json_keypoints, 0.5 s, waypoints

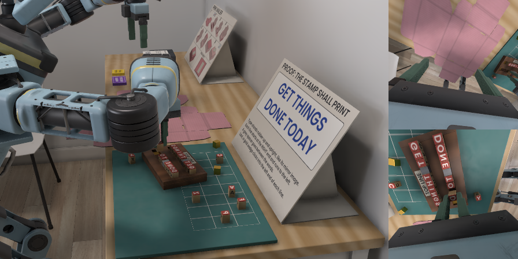R 451 -227 80, 0 0 -100, -100 4 0, 17. L 519 137 273, 0 0 -100, 0 -100 0, 110. Base. Camera 74 -1271 620, 38 83 -41, 91 -42 1
{"right": {"points": [450.8, -226.9, 200.0, 469.5, -227.9, 80.0, 432.2, -226.5, 80.0]}, "left": {"points": [519.5, 136.8, 392.6, 519.5, 71.8, 272.6, 519.5, 201.8, 272.6]}, "base": [0.0, 0.0, 0.000]}

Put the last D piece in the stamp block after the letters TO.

{"right": {"points": [448.5, -231.2, 172.1, 468.2, -231.7, 52.5, 433.8, -230.7, 51.7]}, "left": {"points": [519.4, 136.7, 392.6, 519.4, 71.7, 272.6, 519.4, 201.7, 272.6]}}
